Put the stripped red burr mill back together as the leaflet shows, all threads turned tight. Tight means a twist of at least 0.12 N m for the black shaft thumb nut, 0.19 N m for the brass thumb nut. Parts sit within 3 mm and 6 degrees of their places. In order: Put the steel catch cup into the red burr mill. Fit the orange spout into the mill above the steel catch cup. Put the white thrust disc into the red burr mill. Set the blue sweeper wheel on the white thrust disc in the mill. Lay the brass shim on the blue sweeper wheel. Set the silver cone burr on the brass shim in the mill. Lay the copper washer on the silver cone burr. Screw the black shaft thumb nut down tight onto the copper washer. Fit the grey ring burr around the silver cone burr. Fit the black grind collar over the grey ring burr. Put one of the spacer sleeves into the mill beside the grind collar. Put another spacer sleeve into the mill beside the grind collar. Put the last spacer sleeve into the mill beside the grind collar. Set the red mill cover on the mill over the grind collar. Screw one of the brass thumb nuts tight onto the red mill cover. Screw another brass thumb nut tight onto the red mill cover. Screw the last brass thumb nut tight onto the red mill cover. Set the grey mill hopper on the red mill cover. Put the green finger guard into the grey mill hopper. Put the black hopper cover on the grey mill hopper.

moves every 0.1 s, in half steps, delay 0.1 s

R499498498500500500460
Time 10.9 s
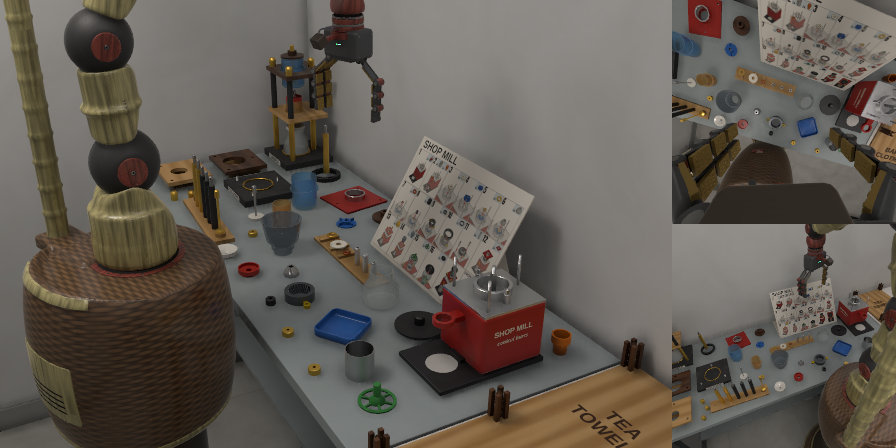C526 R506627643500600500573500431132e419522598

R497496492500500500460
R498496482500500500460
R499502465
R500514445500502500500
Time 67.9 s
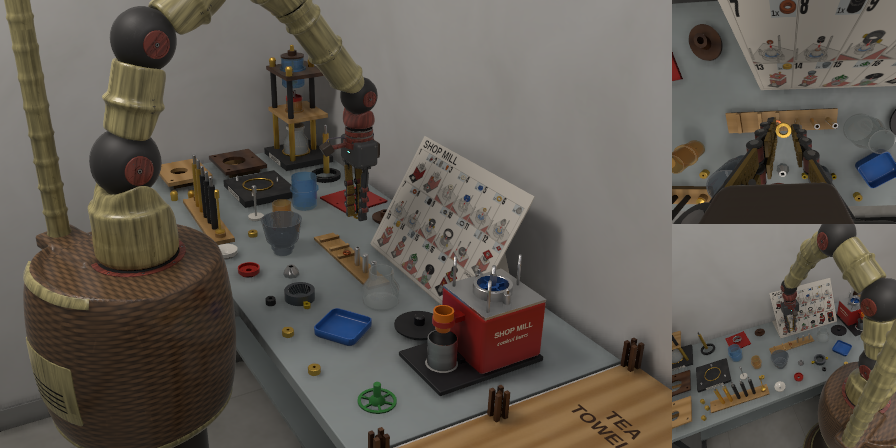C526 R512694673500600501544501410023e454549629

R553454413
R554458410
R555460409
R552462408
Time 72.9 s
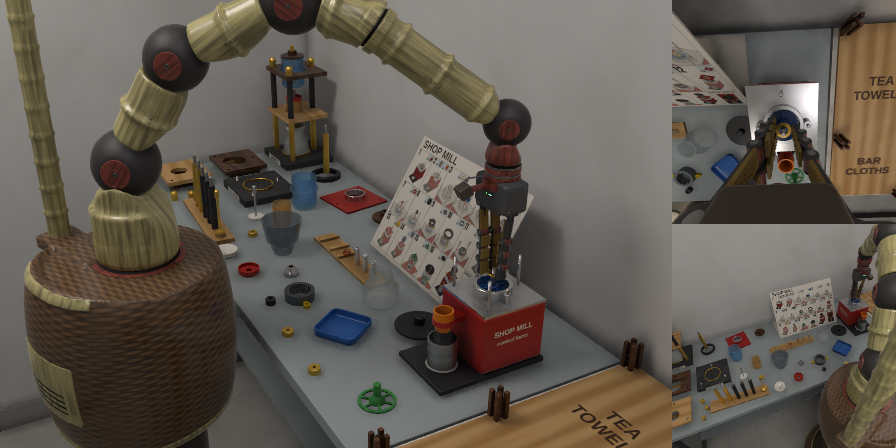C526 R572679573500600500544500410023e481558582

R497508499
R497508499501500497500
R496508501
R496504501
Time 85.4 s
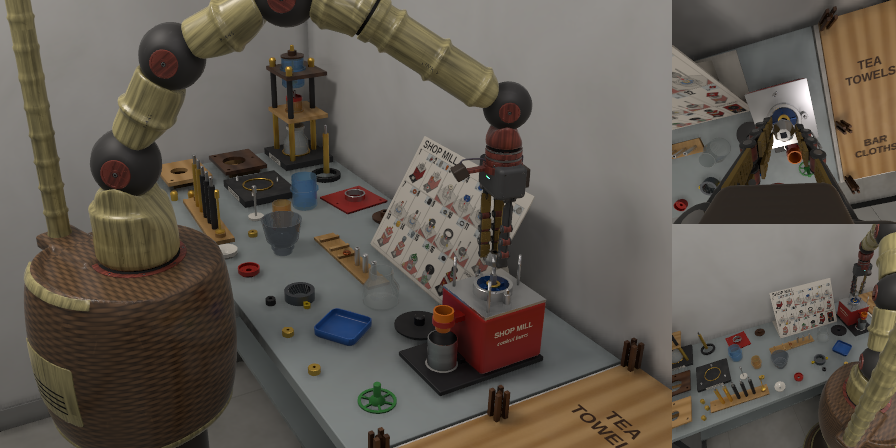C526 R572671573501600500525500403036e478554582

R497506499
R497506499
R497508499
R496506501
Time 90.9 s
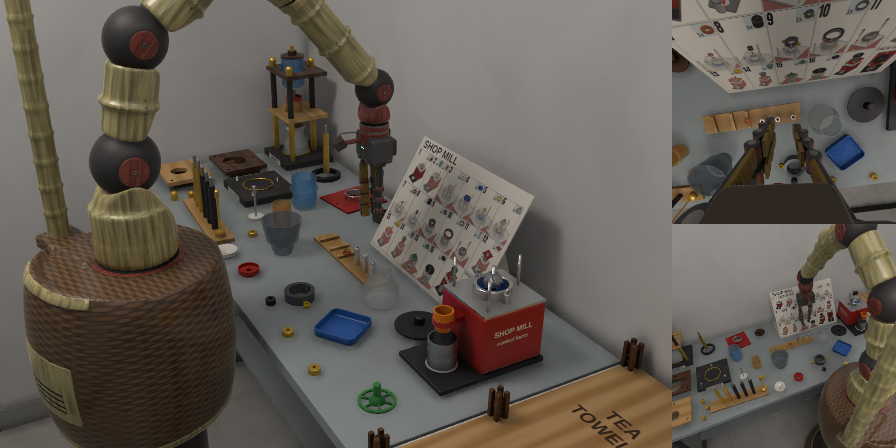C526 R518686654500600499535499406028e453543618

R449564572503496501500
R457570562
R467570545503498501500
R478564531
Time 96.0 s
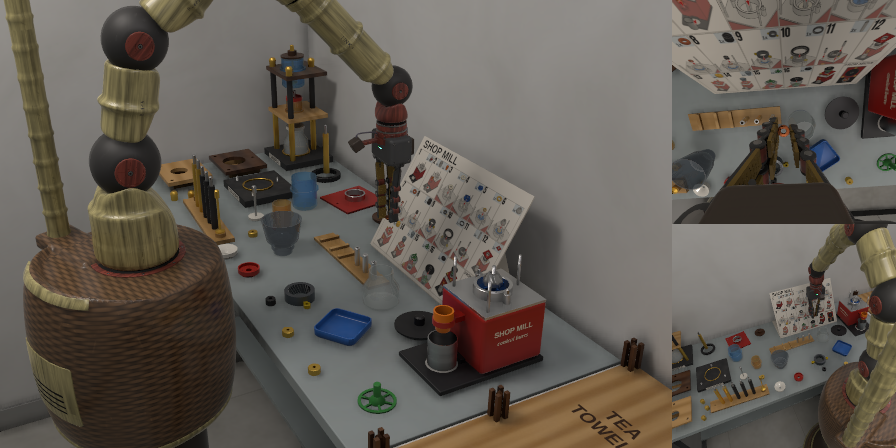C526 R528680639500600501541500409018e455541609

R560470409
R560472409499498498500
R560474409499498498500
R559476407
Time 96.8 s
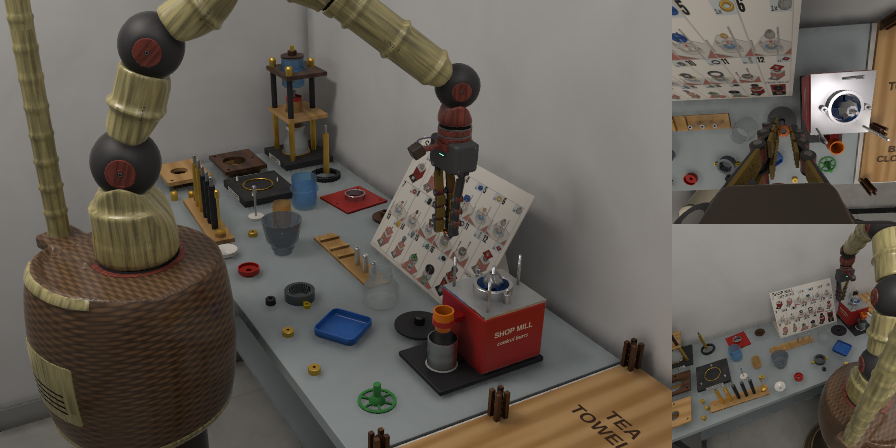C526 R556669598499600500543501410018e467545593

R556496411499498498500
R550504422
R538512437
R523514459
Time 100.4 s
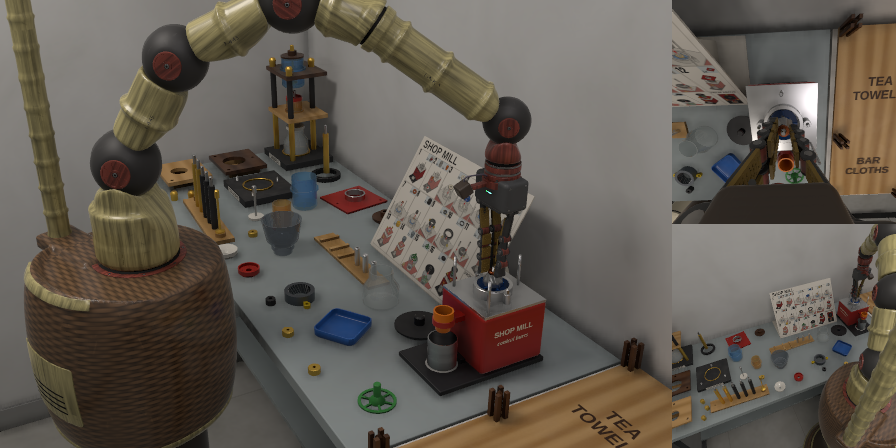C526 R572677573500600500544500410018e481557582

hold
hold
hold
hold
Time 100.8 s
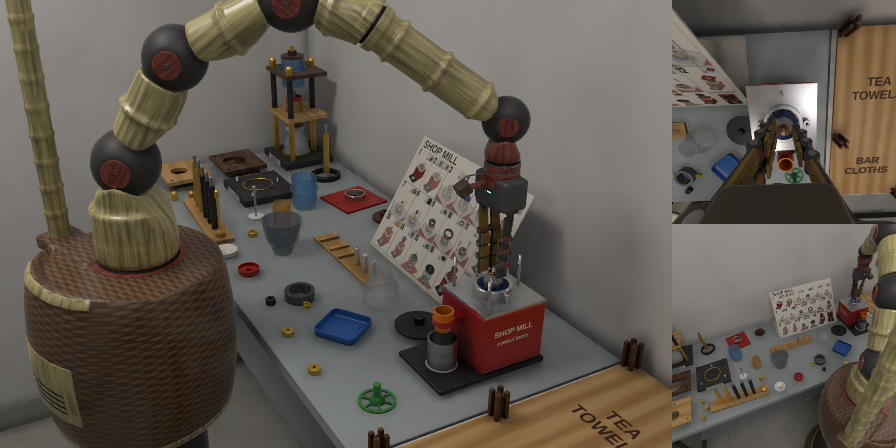C526 R572677573500600500544499410025e480557582

hold
R492482503
R484464505500498500511
R470446512
R449442521500496500500
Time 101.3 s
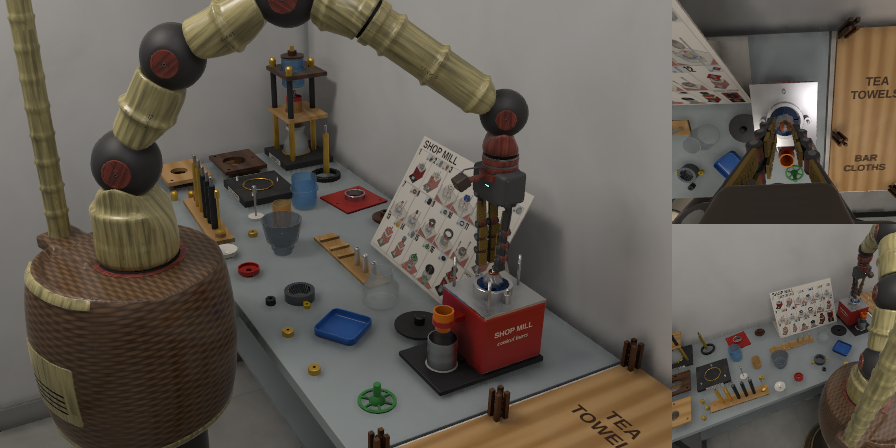C526 R571673574500600500545499411025e479555583

R428450533500492500500
R411466539501490502500
R401484543501488502500
R400498544501488502500
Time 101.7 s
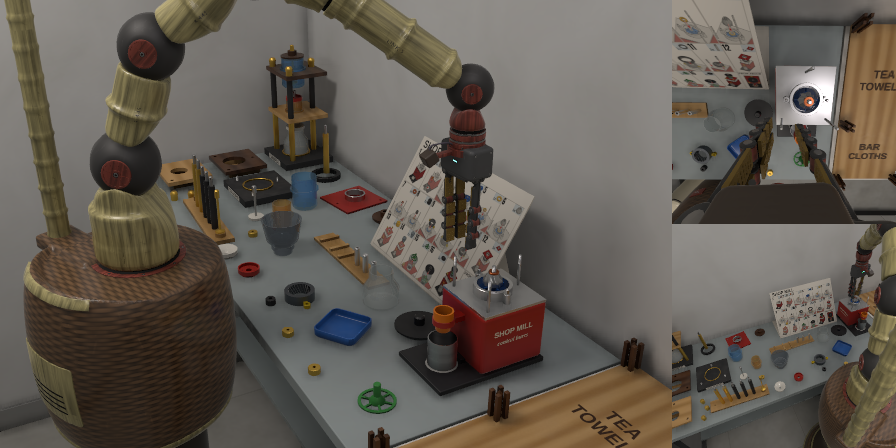C526 R558665580501600500549499413036e466544586

R396510546501488502500
R396516546501488502500
R398520545501486502500
R398524545501486502500
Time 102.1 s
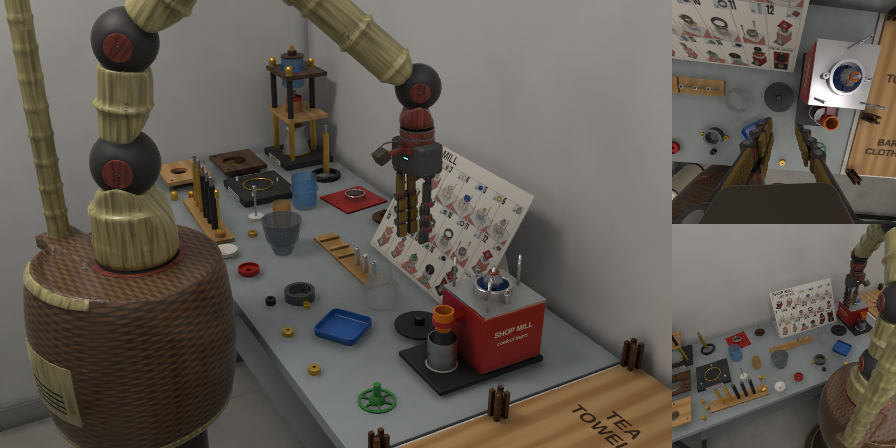C526 R534667591501600500558499418036e451536590

R400528544501488502500
R400532544499488503500
R401534543501486502500
R403536542501486502500
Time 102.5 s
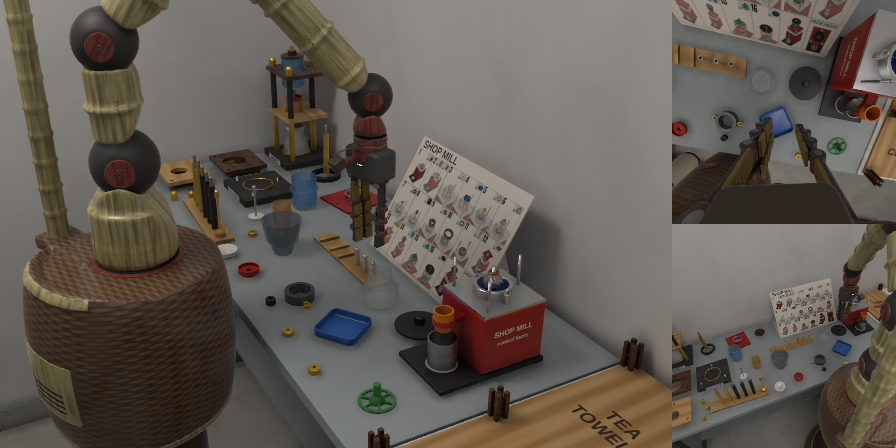C526 R513674600501600499565499424036e439533593

R403540542500488500500
R406542542500488500500
R406546542501486502500
R409548540501486502500
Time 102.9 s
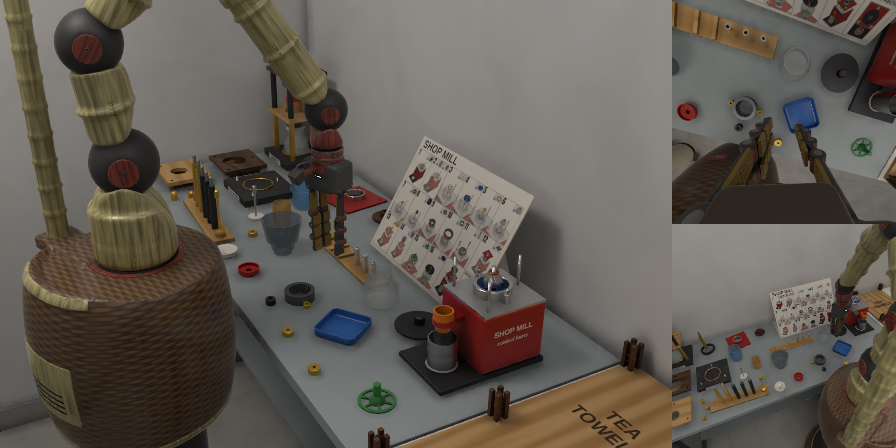C526 R493684609501600499572498431036e431532596

R410552537501488502500
R413556538503488501500
R419562536503488501500
R425564532503490501500
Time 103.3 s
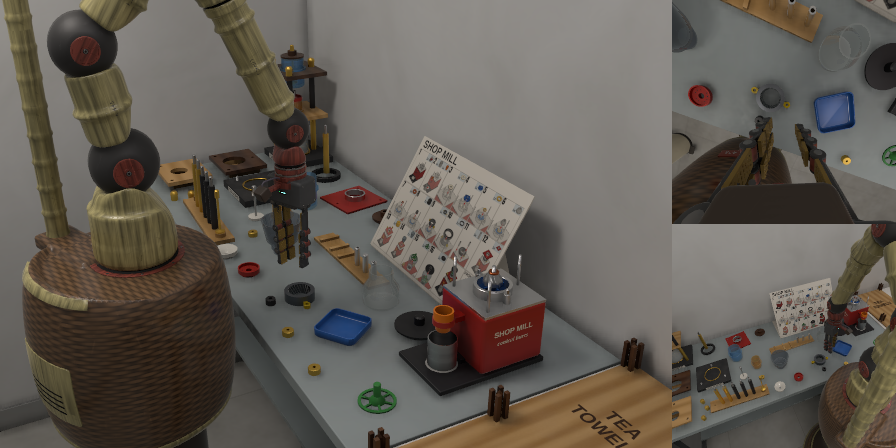C526 R475696618501600499578499438036e429534600

R438564526501494502500
R455558520501496502500
R473544510
R486528504
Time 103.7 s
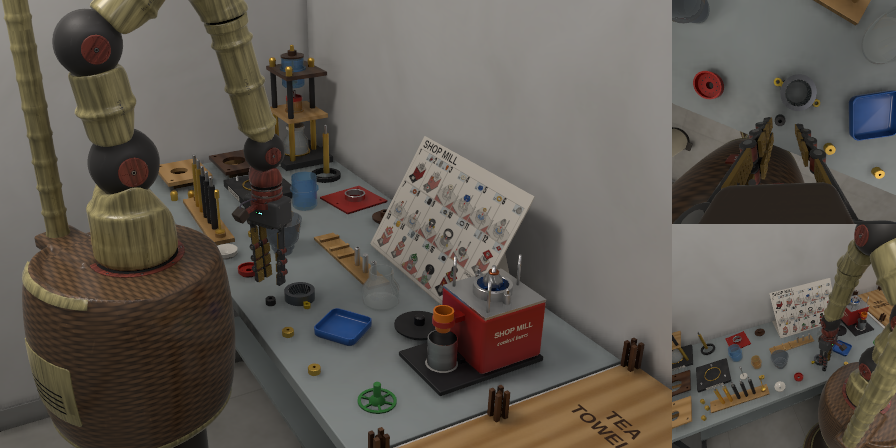C526 R463709623500600499581499442036e434540607

hold
hold
hold
R500498500
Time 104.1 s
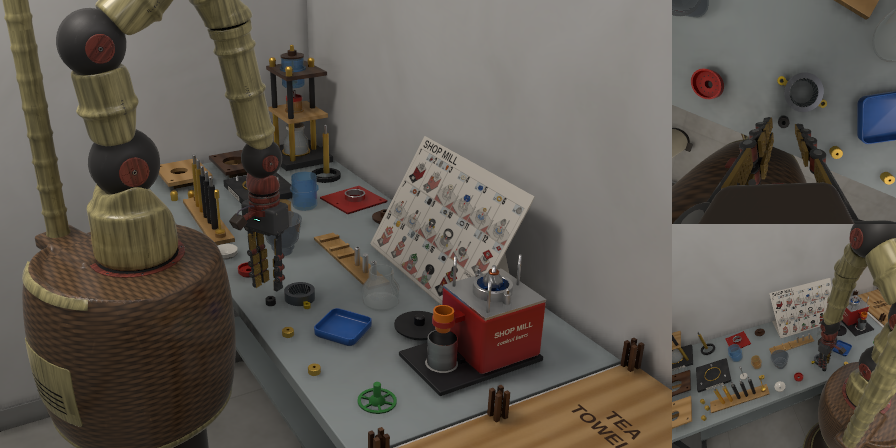C526 R462712624500600500581500442036e436542609

hold
R502500499
hold
R501498497
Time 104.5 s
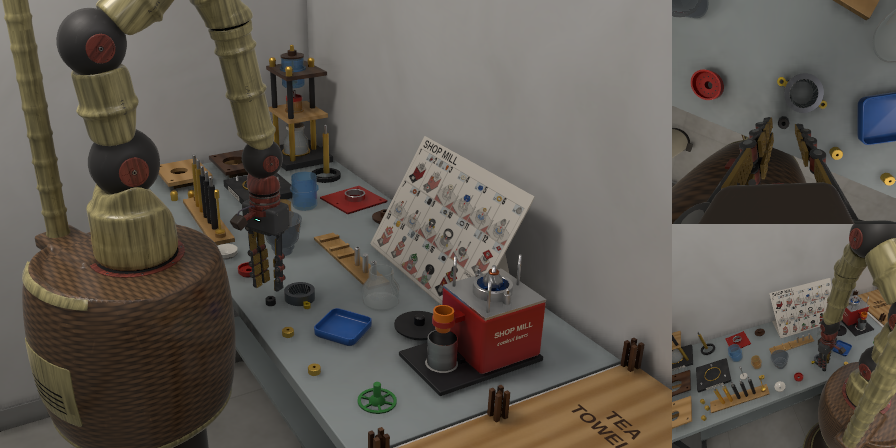C526 R462712624500600500581500442036e437543610

hold
hold
R499518498
R497536499
R497542499
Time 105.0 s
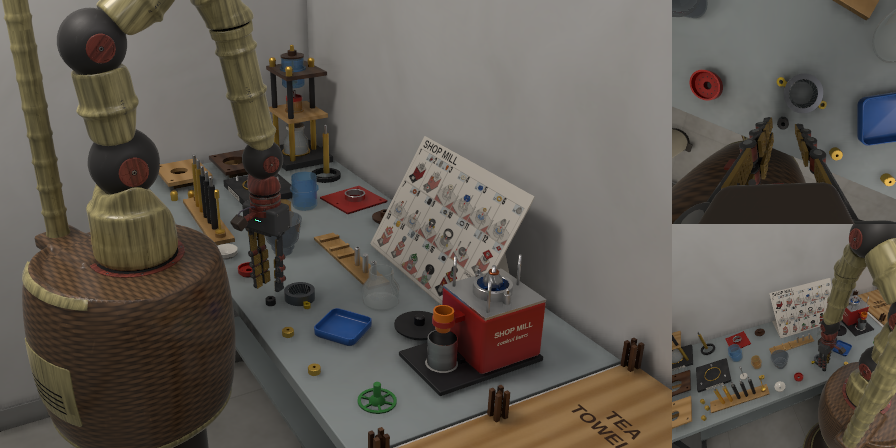C526 R462713624500600500581500442036e438544610

R500532500
R499522498
R499510498502500499482
R499504498
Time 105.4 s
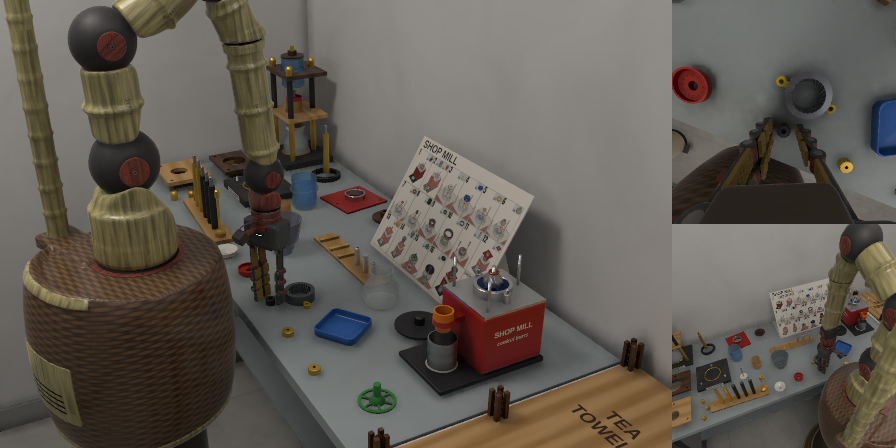C526 R462721624500600500581500442036e444550614

hold
hold
hold
hold
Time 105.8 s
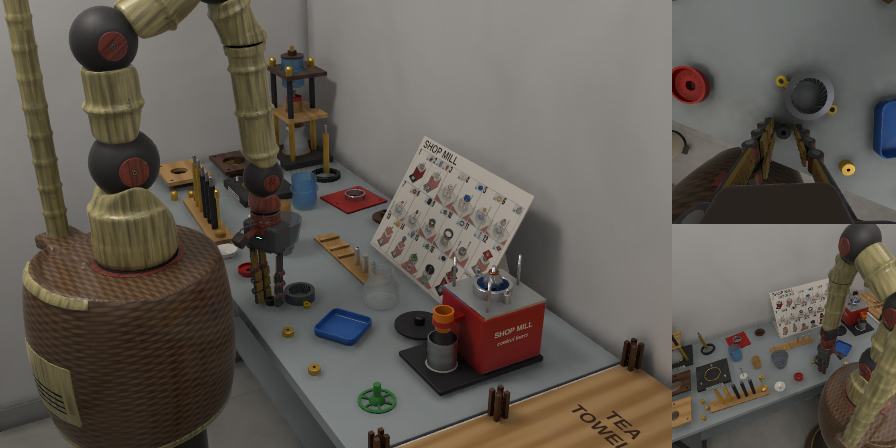C526 R462722624500600500581500442032e445550615

hold
hold
R499498498500500500495
hold
hold
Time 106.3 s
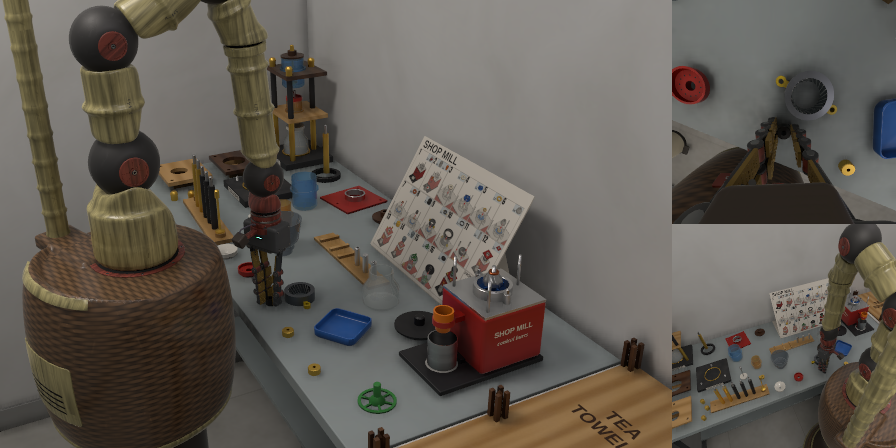C526 R462722624500600500581500442022e445550615

hold
hold
R498498497
hold
R498496497
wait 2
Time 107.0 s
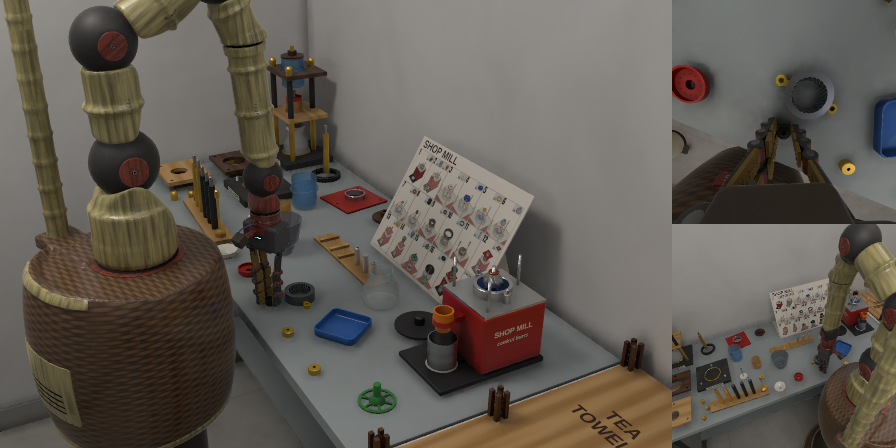C526 R462722624500600500581500442022e445550614

R499498498
R501488497
R502472496500498500500
R510448493500494500500
R520426490500490500500
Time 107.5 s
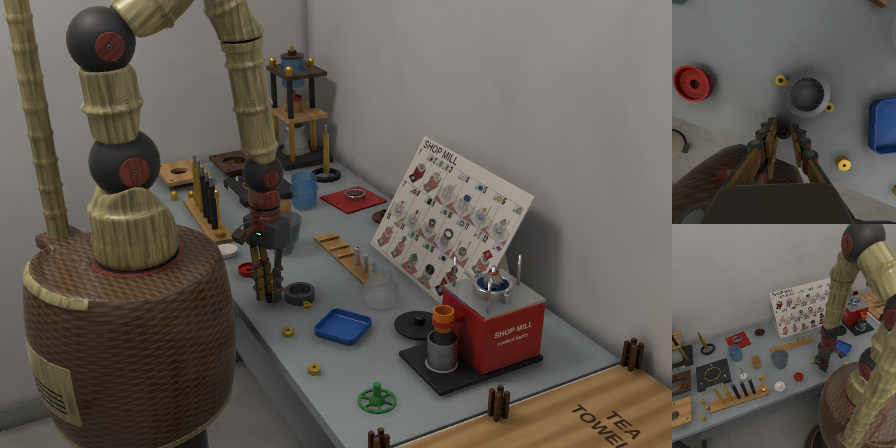C526 R462718623500600500582500443022e443548613

R534414483500482500500
R550414477500474500500
R561422472498468501500
R566430469498464501500
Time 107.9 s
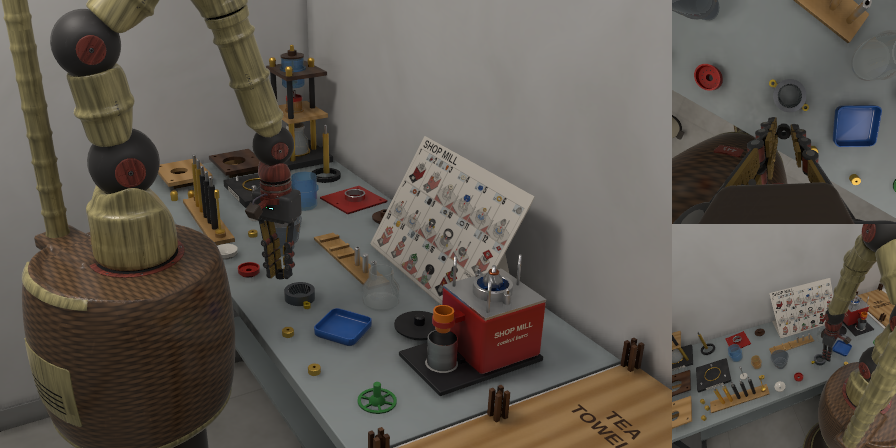C526 R470701620501600501590500456022e433538604

R569438467498462501500
R571444466499460498500
R575450465499460498500
R574452464499460498500
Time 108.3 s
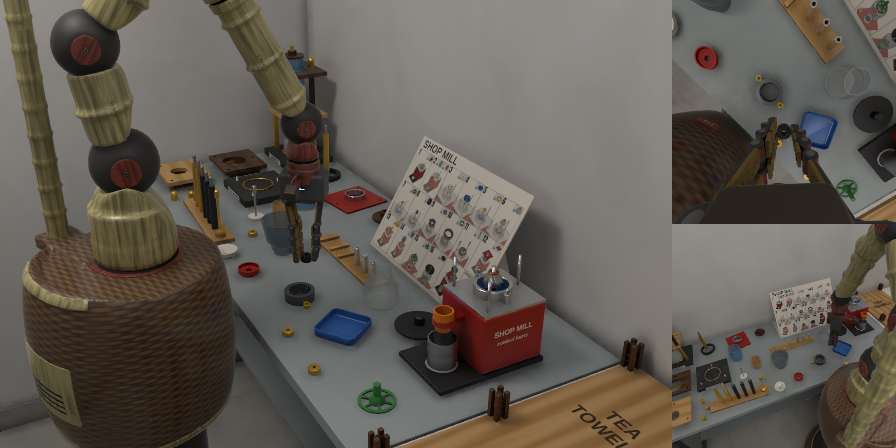C526 R483690614500600501598500479022e430533598

R577454464497462499500
R577456464497462499500
R577460464499460498500
R576462462500460500500
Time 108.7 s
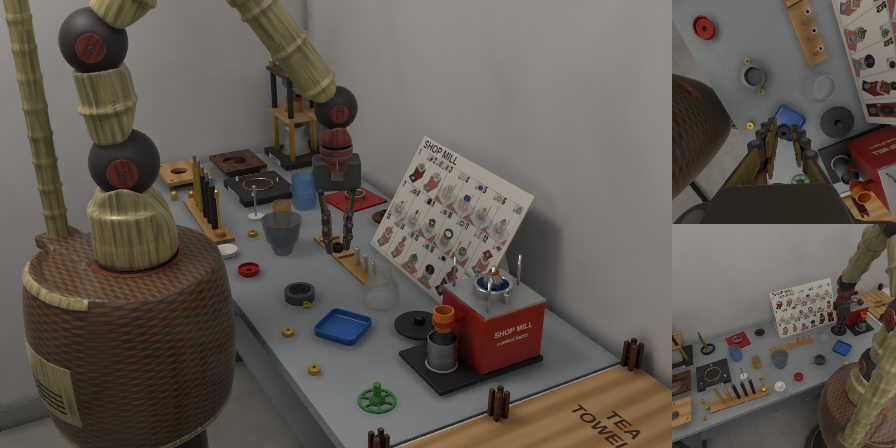C526 R501680606500600500599500511022e433532595

R576464462499462498500
R579466463499462498500
R579468463499462498500
R579468463499462498500
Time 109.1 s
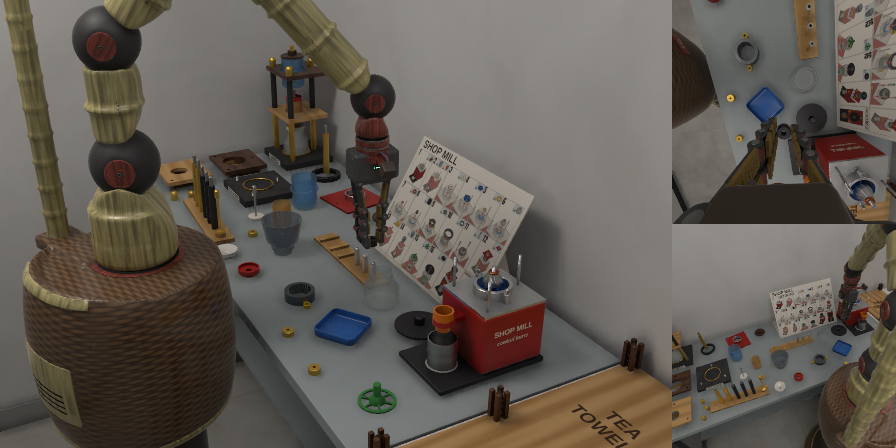C526 R518673598500600500592500539022e440533593

R577470464499462498500
R579472463499462498500
R579476463499462498500
R580478462501462497500
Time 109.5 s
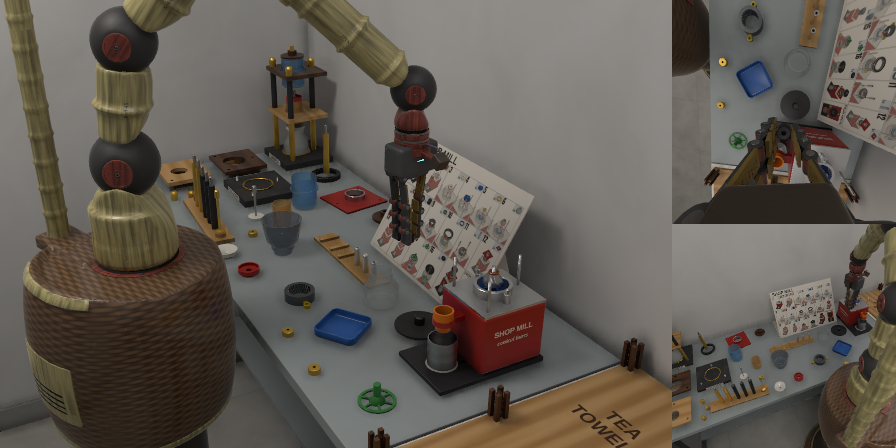C526 R536667590499600500578500563022e450536590

R580482462501462497500
R582484461499462498500
R582492461499464498500
R586498460499466498500
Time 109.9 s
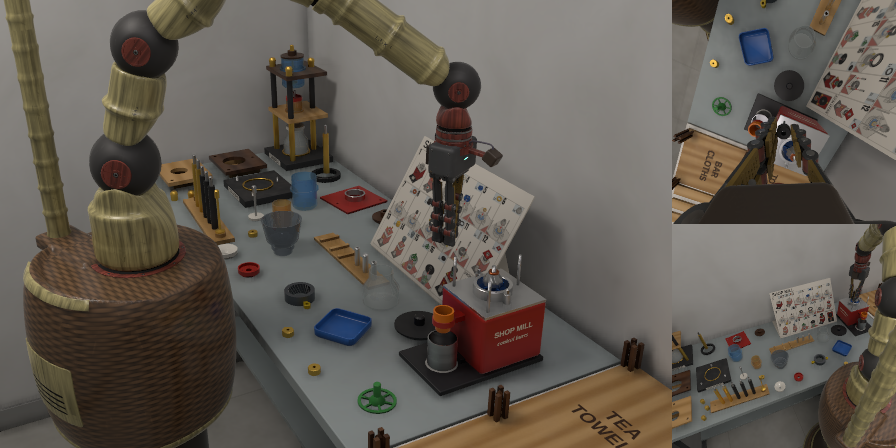C526 R554664581499600500557500582022e462541587

R579510463501472497500
R566522469501482497500
R543526479499490498500
R523522487
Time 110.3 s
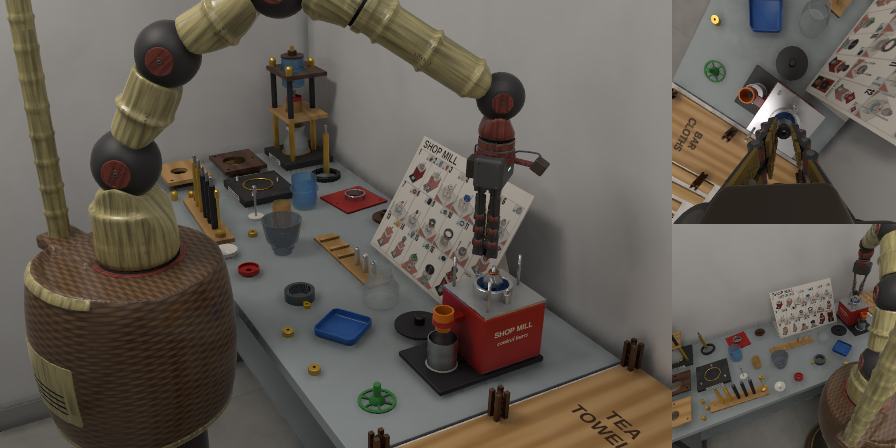C526 R570668574499600500542500591022e475551583

R507512496499498498500
hold
hold
R496498501
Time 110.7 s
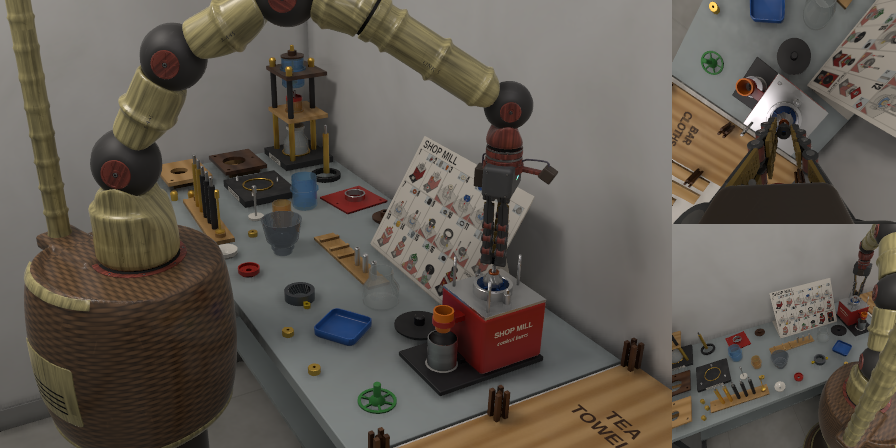C526 R572671573500600500540500592022e479554582

hold
hold
hold
hold
hold
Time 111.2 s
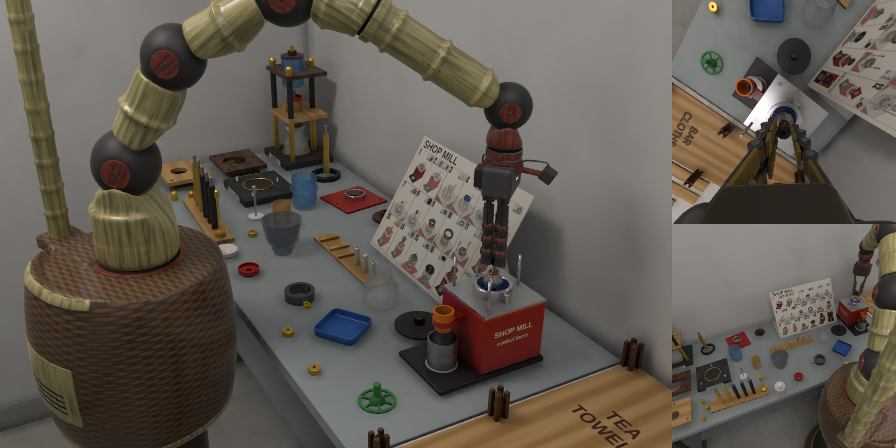C526 R572671573500600500540500592022e479554582

hold
hold
R496494501
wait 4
R496498501502500499500
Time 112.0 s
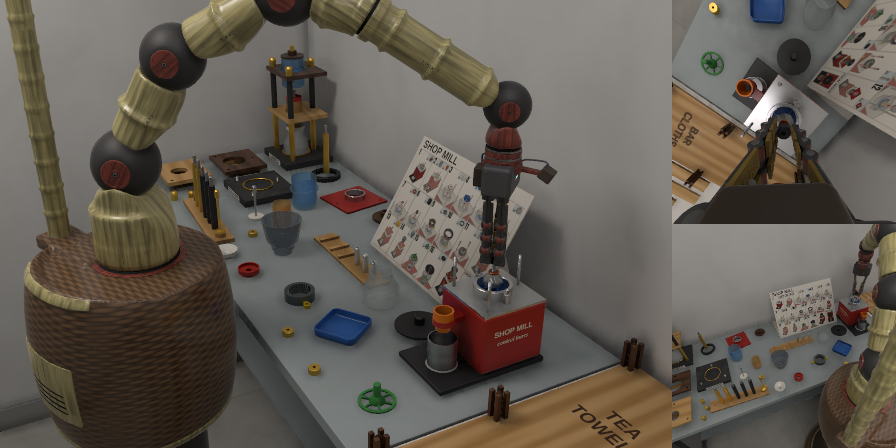C526 R572671573500600500540500592022e479554583

R494500502
R493502500
R496504501
R496506501
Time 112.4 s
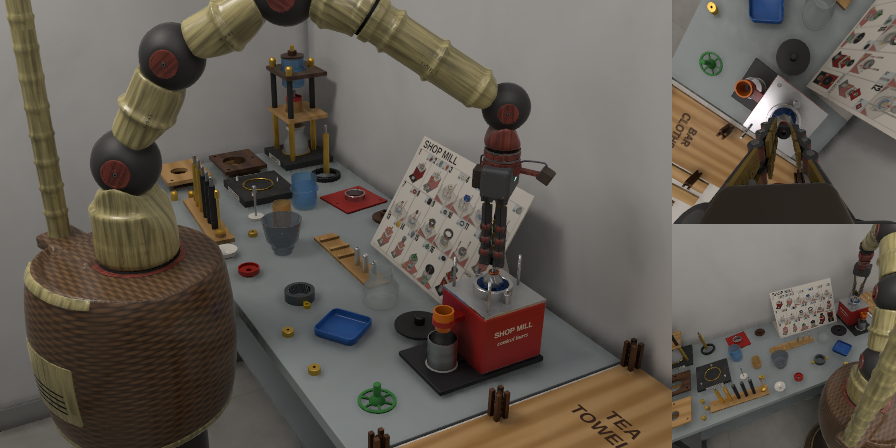C526 R571672573500600501540500592022e478554582

R496508501
R497508499
R497496499
hold
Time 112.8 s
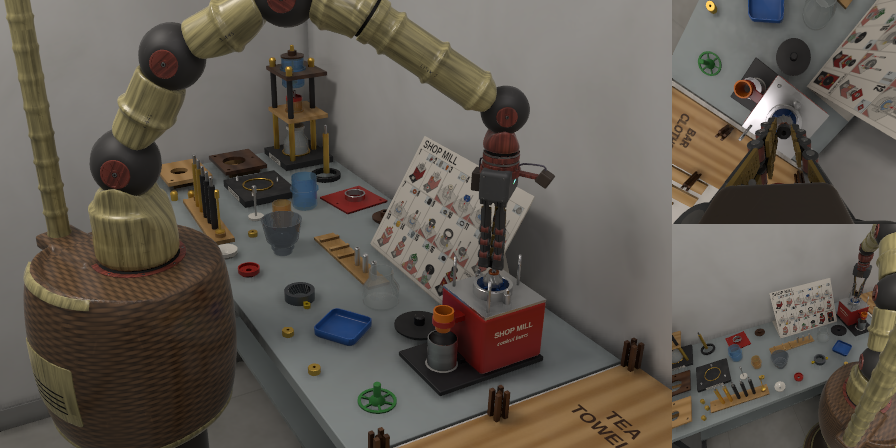C526 R571673573500600500540500592022e479555582

hold
hold
hold
hold
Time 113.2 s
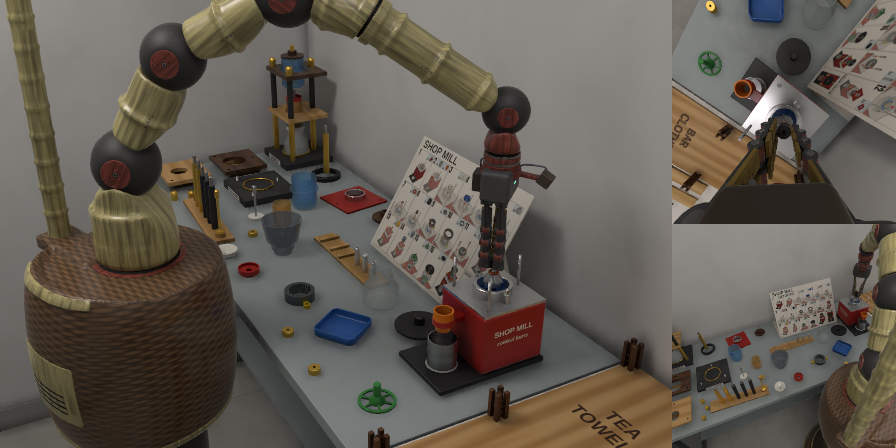C526 R571673573500600500540500592022e479555582

R497494499
R497494499
hold
hold
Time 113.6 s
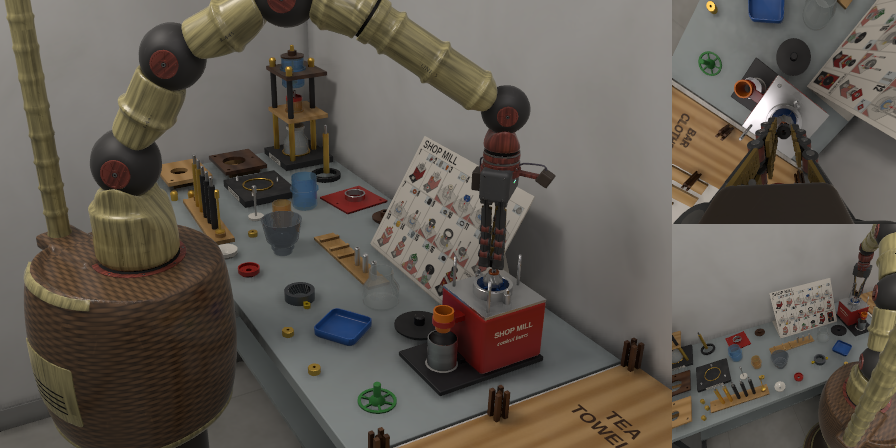C526 R571673573500600500540500592022e479554582

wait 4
R498494501
R498496501
R497500499
R497504499
R497504499499500498500
